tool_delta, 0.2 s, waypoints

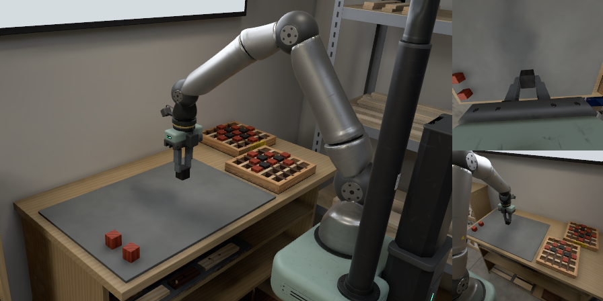R -90 584 1193, 0 100 0, 66 1 75, 30. Camera 1530, 3 40 91, 100 -6 0

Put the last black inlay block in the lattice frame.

R490553498500500500490
